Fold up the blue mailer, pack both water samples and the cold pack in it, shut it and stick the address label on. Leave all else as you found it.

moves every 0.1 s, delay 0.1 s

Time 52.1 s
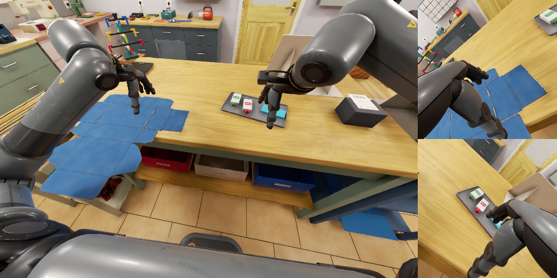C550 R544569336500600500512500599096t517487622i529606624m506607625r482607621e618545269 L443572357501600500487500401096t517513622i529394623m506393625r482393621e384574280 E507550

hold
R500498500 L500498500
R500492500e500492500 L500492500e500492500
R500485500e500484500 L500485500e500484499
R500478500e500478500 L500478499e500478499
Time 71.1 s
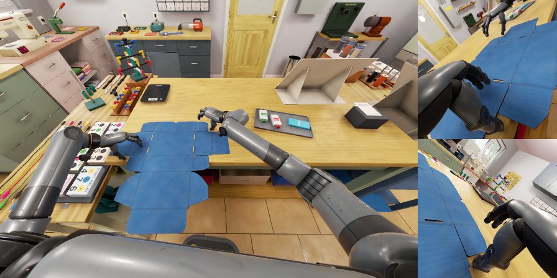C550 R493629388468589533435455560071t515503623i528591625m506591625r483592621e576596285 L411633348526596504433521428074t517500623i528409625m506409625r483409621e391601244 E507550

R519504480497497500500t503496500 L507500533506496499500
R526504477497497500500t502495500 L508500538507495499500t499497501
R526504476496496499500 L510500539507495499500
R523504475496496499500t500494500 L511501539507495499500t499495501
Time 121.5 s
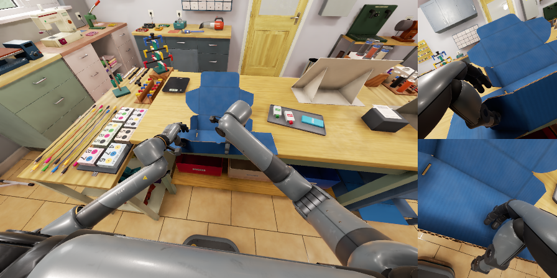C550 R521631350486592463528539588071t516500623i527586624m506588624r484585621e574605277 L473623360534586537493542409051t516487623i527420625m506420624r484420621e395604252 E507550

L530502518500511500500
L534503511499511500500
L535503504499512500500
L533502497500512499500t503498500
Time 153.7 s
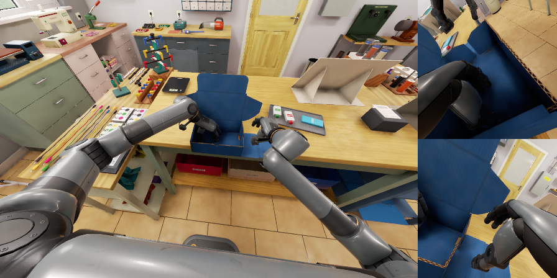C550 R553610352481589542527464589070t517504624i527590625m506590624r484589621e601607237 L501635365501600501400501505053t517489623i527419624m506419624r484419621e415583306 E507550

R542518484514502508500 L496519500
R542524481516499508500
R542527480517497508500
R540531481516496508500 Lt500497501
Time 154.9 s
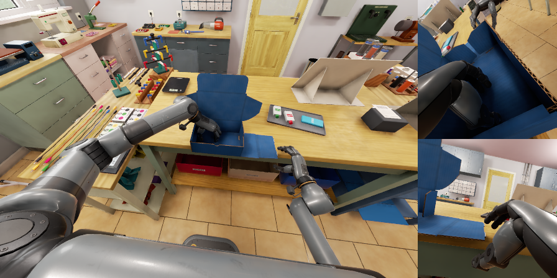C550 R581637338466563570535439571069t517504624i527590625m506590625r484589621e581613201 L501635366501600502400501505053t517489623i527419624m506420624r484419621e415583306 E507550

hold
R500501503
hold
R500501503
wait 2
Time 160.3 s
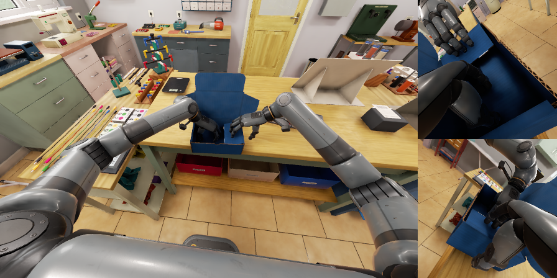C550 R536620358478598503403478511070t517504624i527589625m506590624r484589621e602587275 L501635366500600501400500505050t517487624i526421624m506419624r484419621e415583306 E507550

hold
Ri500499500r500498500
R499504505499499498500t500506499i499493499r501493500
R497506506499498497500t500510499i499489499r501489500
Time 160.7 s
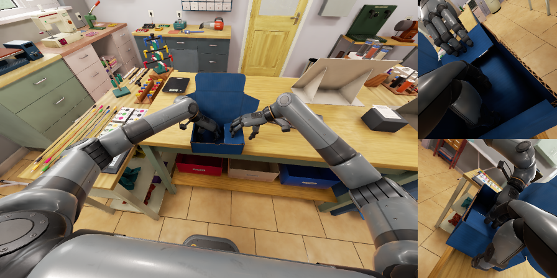C550 R536620359479598502403479511068t517505624i527588625m506590624r484587621e602587276 L501635366500600501400500505050t517487624i526421624m506419624r484419621e415583306 E507550

R497506507499498496500t500510500i500502500r501489500
R498507507499498496500t500512500r500502500
R498507508499498496500t500510500m500501500
R497508507499498495500t500509500
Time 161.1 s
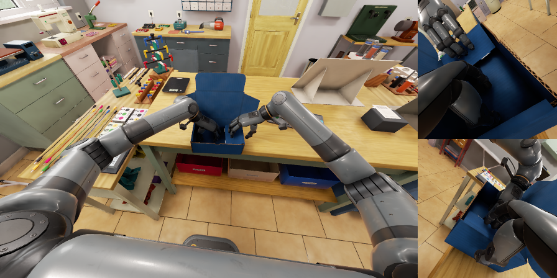C550 R535622360484599501402484507054t517519624i527589625m506590625r484584621e599586279 L501635366500600501400500505050t517487624i526421624m506419624r484419621e415583306 E507550

R497510506499499494500t500509500
R498513504499500493500t500508500
R499515503499500493500t500508500
R499515503499500493500t500502499i500496500m500498500r500499500e499497504
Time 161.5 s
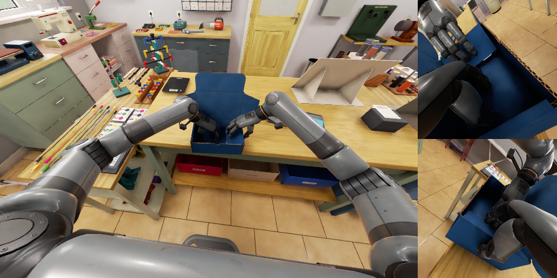C550 R535625361492600501401492506047t517527624i527590625m506590624r484585621e598585281 L501635366500600501400500505050t517487624i526421624m506419624r484419621e415583306 E507550

R499514503499500493500
R500512503499500493500t501503499i500494500m500496500r500498500
R501510503499500494500t501502499i500497500
R502510503499500494500r500498500
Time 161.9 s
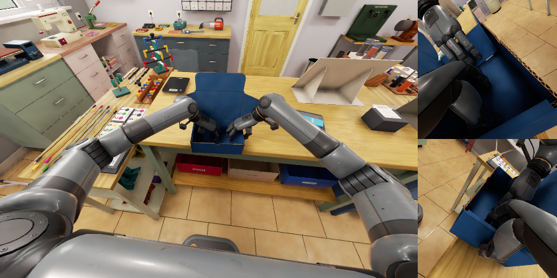C550 R535629361502600500400502506041t517529623i527585625m506587624r484584621e597583283 L501635366500600501400500505050t517487624i526421624m506419624r484419621e415583306 E507550

R501509503499500493500t500502500m500498500r500498500
R501508503499500493500i500498500r500499500
R501507503499500493500r500499500
R501507503499500493500t500502500i500497500m500499500
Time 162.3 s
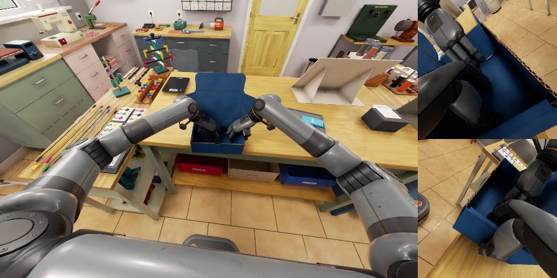C550 R536631361511599499401511506038t517530623i527584625m506585624r484583621e596583284 L501635366500600501400500505050t517487624i527421624m506419624r484419621e415583306 E507550

Rm500498500r500499500
hold
Rt500502500i500498500
Rm500499500r500499500
R500502503i500498500 L500502503500500500500
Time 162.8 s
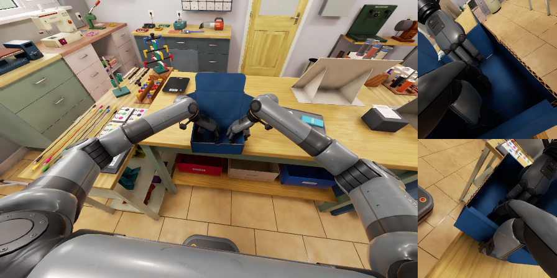C550 R536632360516599499401516506035t518532623i527582625m506584625r484582621e595582285 L501635366500600501400500505050t517487624i527421624m506419624r484419621e415583306 E507550

Rt500502499i500497500m500498500
Rt500504499i500496500m500497500r500499500
Rt500505499
Rt500506499i500497500r500499500
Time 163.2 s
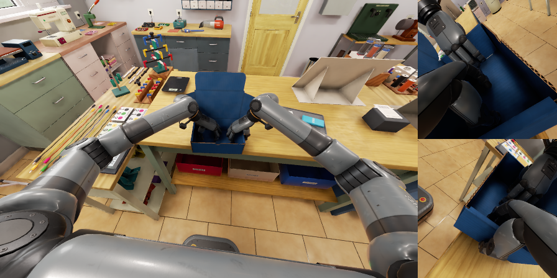C550 R536632360516599499401516506031t517533623i527580625m506582625r484581621e595582284 L501634365501600501400500505050t517486624i527420625m506419624r484419621e415583305 E507550

Rt501507498i500496500m500497500r500498500
R500501499t501508498i500495500 L497510499499500501500
R500501497t501509497i500494499m500496499r500498500 L495519497499501502500
Rt501511497i500494499r500498500 L494522496
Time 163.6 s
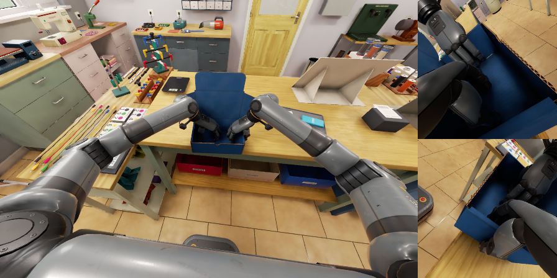C550 R536632360516599499401516506029t517534623i527580625m506581625r484580621e596582284 L501635366500600501400500505050t517486624i527420625m506419624r484419621e415583305 E507550

Rt502511496i500493499m500496499r500498500 L494522497
R499501503t502511496i499492499r500497500
Rt502512496i499491499m500496499
Rt502513495m500496499
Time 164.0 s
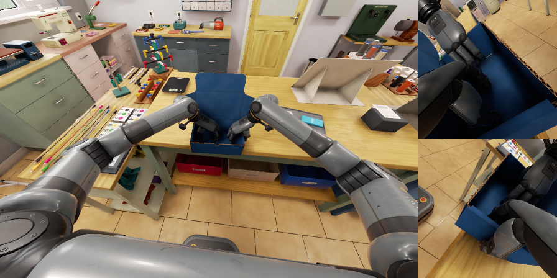C550 R536632359516599499401516506027t517536622i526579624m506579624r485578621e596583285 L501635366500600501400500506050t516486624i527419625m506419624r484419621e415583306 E507550

Rt502514495i499491499m500496499r500497499
Rt502516495i499491499
Rt502516494i499491499m500496500r500497500
Rt502517494i499490499m500496500r500498500
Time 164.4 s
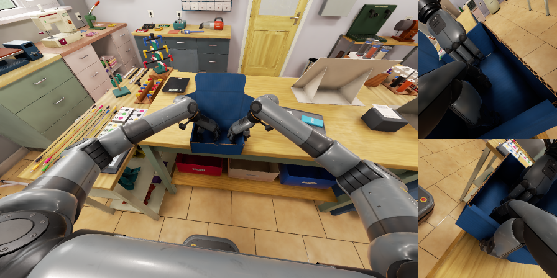C550 R536632359516599499401516506022t517538622i526576624m506577624r485575621e596582285 L500635366500600501400500506050t516486624i527420624m506419624r484419621e415583306 E507550

R498500503t502518493i499490498m500496499r500498500
R500500501500501501500t503519492i499489498m500496499r500497500
R501499499500501504500t503520492i499489498m500495499r500497500
R501499500500501508500i499489498r500497500
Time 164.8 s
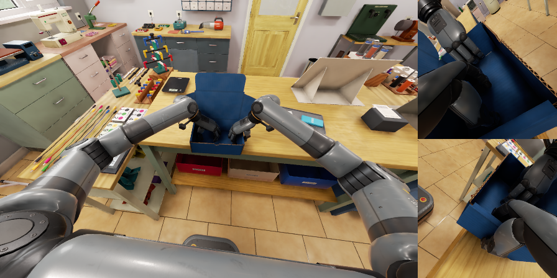C550 R537632359514599499401514507014t517543621i526572624m506573623r485573621e597583283 L500635366500600501400500506050t516487624i527420624m506420624r484419621e415583306 E507550

R501499502500500511500t503518492i499489497m500495499r500496499
R501498503501500511500t504518492i499488497m500495499r500496499
R501498503501500512500t504519492i499487497m500495499 L495522500499499501500
R500497502500500512500t504519491m500495499r500497500
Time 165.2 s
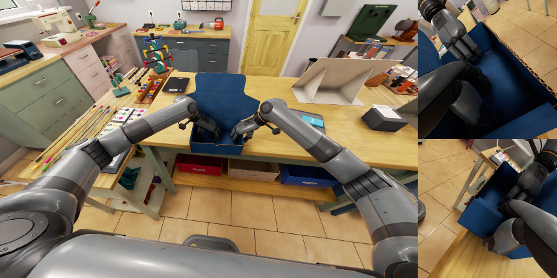C550 R538632358498600501400498508005t517547620i525568623m506569623r485569620e600586279 L500635366500600501400500506051t515487624i527421624m506420624r484419621e415583306 E507550

R500497503500500511500t504520490i499489497m500496499r500498500
Rt505521489i499487496m500495499r500497500
R498498503t505522489i499486496m500494499r500496499
R497500503500500495500t505522488i499485495m500494498
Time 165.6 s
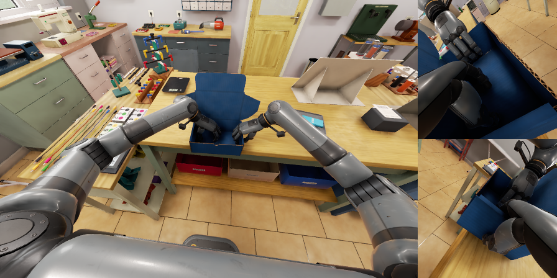C550 R538632358489599501401489508004t517547620i525567624m506568623r486568621e600587277 L500635365500600501400500506051t515487624i527421624m506419624r484419621e415583306 E507550

R497502503499500490500t505524487i499485495m500493498r500496499
R497505503498500488500t505525487i499484495
R497508503498500488500t506526486
R498511503498500487500t506526485r500496499
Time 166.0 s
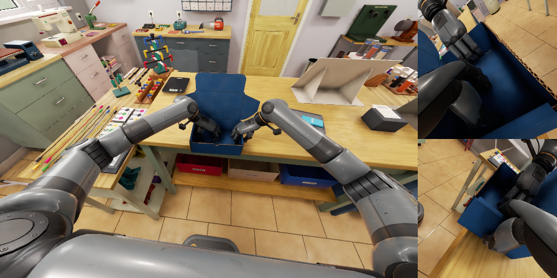C550 R538632359504600500400504508004t517547621i525567624m506568623r486568620e599585281 L500635366500600501400500506050t515487624i527420624m506419624r484419621e415583307 E507550

R498513503498500487500
R498516503498500487500
R499518503498500488500t505528483i499483495
R501518503497500492500
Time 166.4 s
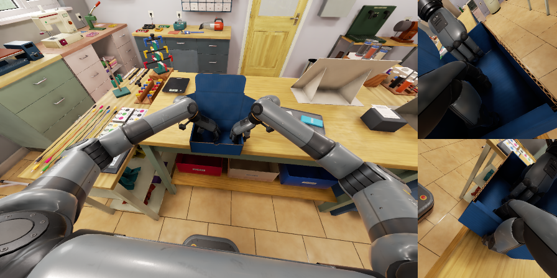C550 R538632359521598500403521508004t517546621i525566623m506567622r486566620e597583285 L500635367501600502400501505050t515487623i527420624m506419624r484419621e415584307 E507550

hold
hold
R501513503498500499500t503520490i499490497m500496499
R499508502498500500500t501505498i500498500m500499500r500499500
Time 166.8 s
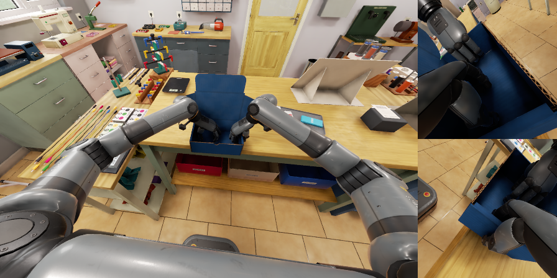C550 R538632359523597500403522508004t516545621i525566623m506566622r486566620e596582286 L500635366501600502400501505050t515487623i527420624m506419624r484419621e415584307 E507550

R498503501498501501500t500500499i500501500m500501500r500501500
R497499501499500502500t500501500i500501500r500501500
R498497502500500507500
R500496502500500511500i500499500m500499500r500499500
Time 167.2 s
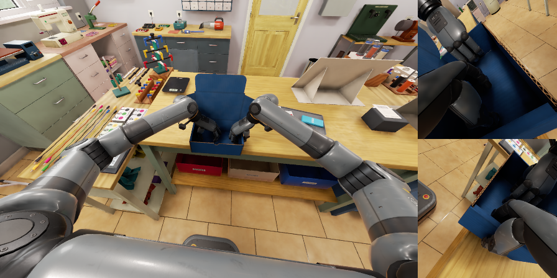C550 R537631358517599499402517508010t515540623i525567623m506567622r486566620e597583283 L500635366501600501400500506050t515487623i527420624m506419624r484419621e415583306 E507550

R501496503500500514500t502506498i500498500m500498500r500497500
R501497503500500513500t502507498i500497500m500497500r500496500
R500499503500500508500t502507497i500496500m500496500r500496500
Rt502508497m500496500r500496500
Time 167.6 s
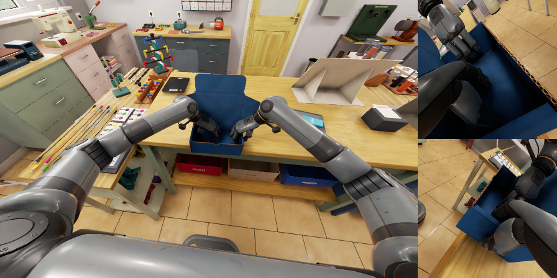C550 R537629358501600500400501508008t516541623i525565623m506565622r486564620e599585280 L500635366500600501400500506050t515487624i527421624m506419624r484419621e415583306 E507550

Rt502509496i500496499
Rt502510496m500497499r500497499
Rt502506498i500500501m500501501r500500501 L495519500
Rt503518493i499493499m500498500r500499500 L495507500
Rt505530485i499486495m500494498r500497499 L496493501499498501500
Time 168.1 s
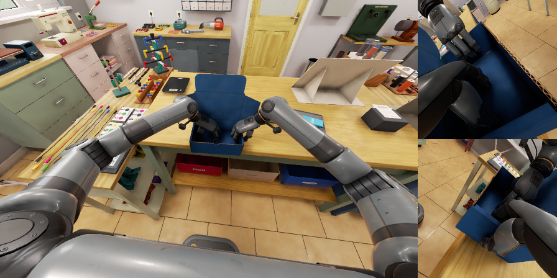C550 R537629358500600500400500508007t516540623i525563624m506563623r486563621e600585279 L500635365500600501400500506050t515486624i527420625m506419624r484419621e414583306 E507550

Rt505533482i499483493m500492497r500494498 L497478502
Ri499482493m500491497 L499465501500498500500t500501500i500499500
Rr500495499 L500462499
R501501499 L501464500500499500500
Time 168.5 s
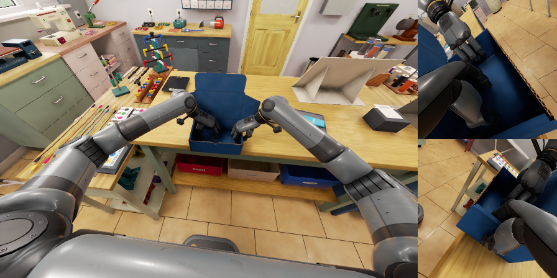C550 R537629357500600500400500508003t516543622i525563624m506563623r486562620e600585278 L499624364500600499400500503051t517486624i527419625m506419624r484419621e412579306 E507550

L500466502500499500500
R501501502 L497469502500498500500
R504501505 L484477503500496499500e486488496
R508501508500501500500 L470488503500494498500
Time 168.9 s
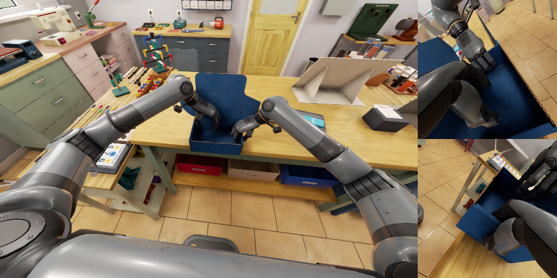C550 R537629358500600500400500508003t516543622i525563624m506563623r486562621e599584278 L498610365500600500400500501051t517487624i527419625m506419624r484419621e409574306 E507550

R510501510 L463493504500492497500
R511500511500501500500 L462495505500492497500
R512500512500501500500 L463495506500493497500
R513501512500502500500 L463495505500493497500
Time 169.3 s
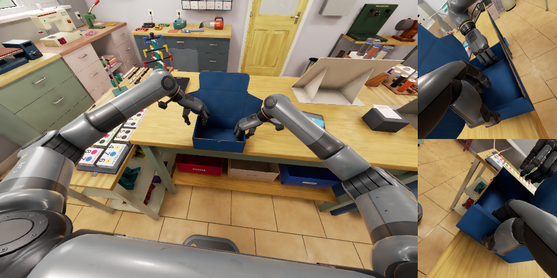C550 R542629362500600500400500509003t516543622i525563624m506563623r486562621e599583280 L483607368504600500401504489051t517487624i527419625m506419624r484419621e399572299 E507550

R512501511 L463494504500492497500
R511500509 L466494504501493498500
R506500506t506531483m500491496r500494498 L479496503500496499500
L493499501
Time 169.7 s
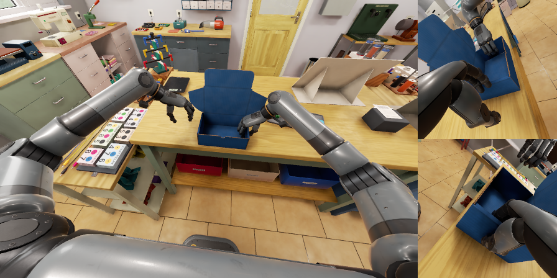C550 R547630367500600500401500511003t516543622i525563624m506563623r486562621e597582283 L468604370508600502403508479051t517487624i527419625m506419624r484419621e392570293 E507550

hold
R501500500500501500500
hold
hold
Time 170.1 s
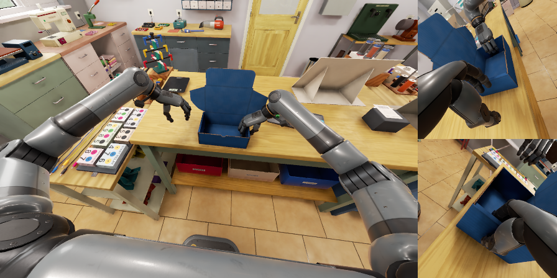C550 R546630367499600500401499511003t516543622i525563624m506563623r486562621e597582282 L467604370508600501403508479051t517487624i527419625m506419624r484419621e391570292 E507550

hold
hold
R500500499 L500500499
R500499498 L500499498
R500499497 L499498497
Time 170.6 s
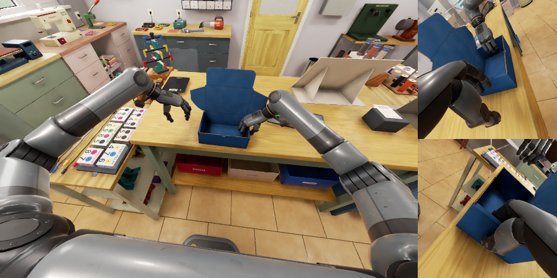C550 R547630367499600500401499511003t516543622i525563624m506562623r486562621e598582282 L467604369508600501403508479051t517487624i527419625m506419624r484419621e391570292 E507550

hold
R500500499
L500500499
hold
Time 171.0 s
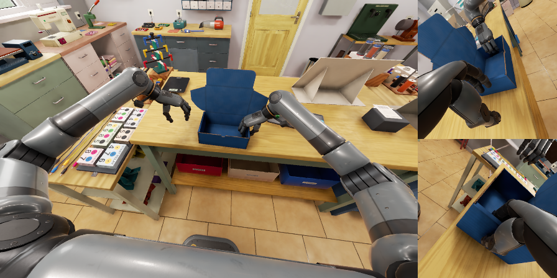C550 R547629366499600500401499511003t516543622i525563624m506562623r486561621e598582282 L467604369508600501403508479051t517487624i527419625m506419624r484419621e391570292 E507550

L500500500 B501500500
B507500500
B518500500
B530500499
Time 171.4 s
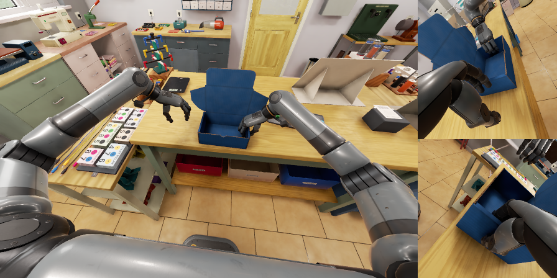C550 R547629366500600500401499511003t516543622i525563624m506562623r486562621e598583285 L467603369508600501403508479051t517487624i527419625m506419624r484419621e391570294 E507550

B540500496
B549499495
L501501502500500500500 B555499496
B560499498
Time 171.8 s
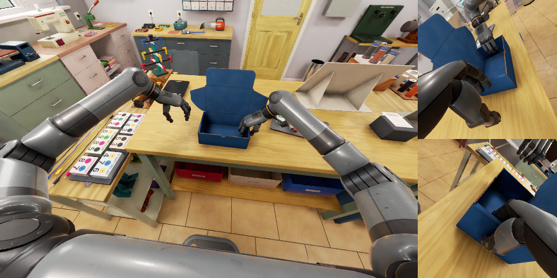C550 R547629366500600500401500511003t516543622i525563624m506562623r486562621e598582282 L467604369508600501403508479051t517487624i527419625m506419624r484419621e391570292 E507550

B561499499
B559499500
B555499500
Rt505530484 B550500501
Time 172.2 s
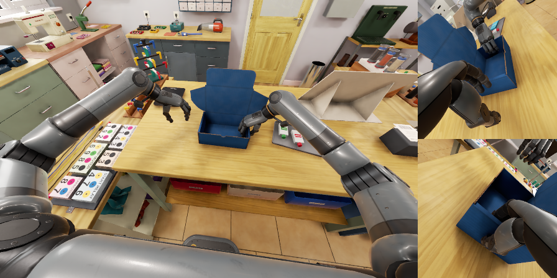C550 R547630366499600500401499511003t516543622i525563624m506562623r486561620e598582284 L467604369508600501403508479051t517487624i527419625m506419624r484419621e391570294 E507550

B542500502
B531500501
R499499497500500499500 B519500500
B508500500
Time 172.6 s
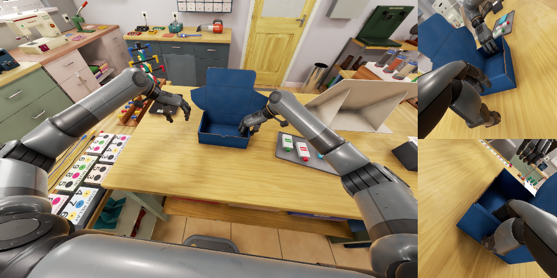C550 R546630366499600500401499511003t516543622i525563624m506562623r486561620e598582281 L467604368508600501403508479051t517487624i527419625m506419624r484419621e391570291 E507550

hold
hold
R500499500
hold
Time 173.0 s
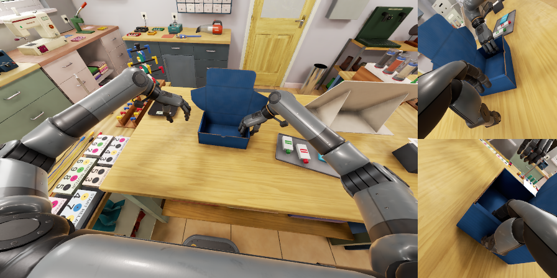C550 R546629366500600500401500511003t516543622i525563624m506562623r486561620e598582282 L467604369508600502403508479051t517487624i527419625m506419624r484419621e391570292 E507550

hold
hold
hold
hold
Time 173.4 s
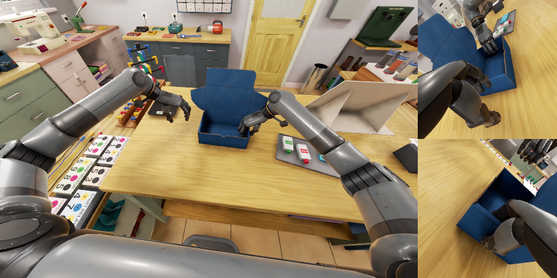C550 R546629366500600500401500511003t516543622i525563624m506562623r486561620e598582282 L467604369508600501403508479051t517487624i527419625m506419624r484419621e391570292 E507550

hold
Rt504523489i499486495m500493497r500496499
Rt501508497i500495498m500498499r500499500
Rt500499500i500501500m500501500r500501500
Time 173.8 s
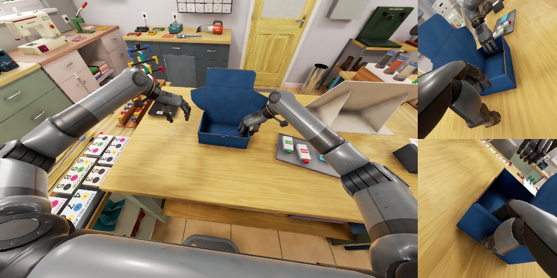C550 R546629366500600500401500511004t516543622i525563624m506562623r486561620e598582282 L467604369508600501403508479051t517487624i527419625m506419624r484419621e391570292 E507550

Rt500499500i500501500r500501500
Rt500499500i500502500m500502500r500502500
Rt500499500i500502500m500502500r500503500
Rt500493500i501506500m500506500r499506500
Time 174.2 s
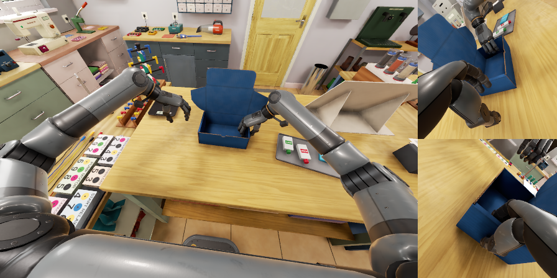C550 R546629366500600500401500511009t516540623i525565624m506564623r486563621e598582282 L467604369508600502403508479051t517487624i527419625m506419624r484419621e391570292 E507550

Rt500480500i501513500m500512501r499511500
Rt500476500i502516500m500516501r499515500
Rt500482501i501511501m500511501r499510500
Ri500503500m500505500
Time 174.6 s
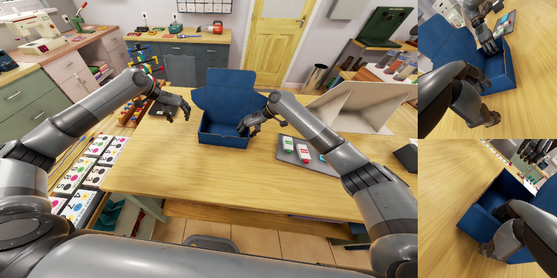C550 R546629366500600500401500511042t516520623i527580624m506578624r485577621e598582282 L467604369508600502403508479051t517487624i527419625m506419624r484419621e391570292 E507550

Ri500498500m500499500
Ri500497500m500498500
hold
R500497500
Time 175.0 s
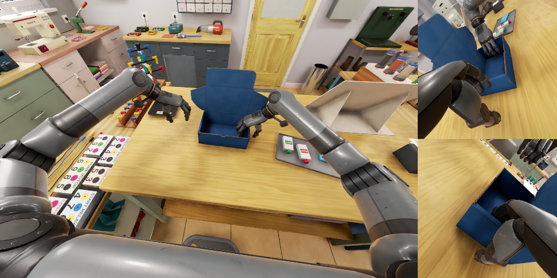C550 R546629366500600500401500511048t516515624i526579625m506579624r485579621e598582282 L467604369508600501403508479051t517487624i527419625m506419624r484419621e391570292 E507550

R500481500
R500464500
R502456499500501500500
R506458497500503501500
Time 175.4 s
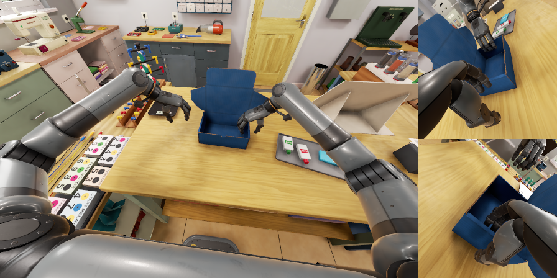C550 R547619366500600500401500511048t516515624i526579625m506579624r485579621e599580282 L467604369508600501403508479051t517487624i527419625m506419624r484419621e391570292 E507550

R516467492501508502500
R525478487501512503500
R531488484501514503500
R532492484501515504500
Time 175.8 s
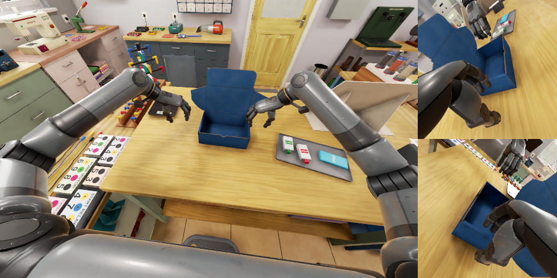C550 R555606362497600502403497525047t516515624i526579625m506579624r485579621e606576277 L467604369508600501403509479051t517487624i527419625m506419624r484419621e391570292 E507550

R531494484501515504500
R528494486501514503500
R517496491500509502500
R506499497
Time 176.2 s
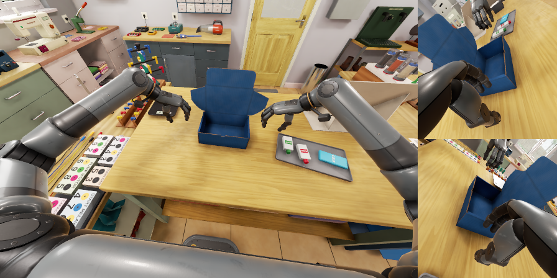C550 R567604356492600504411491545047t516515624i526579625m506579624r485579621e616576261 L467604369508600502403509479051t517487624i527419625m506419624r484419621e391570292 E507550

hold
hold
R499500500
hold
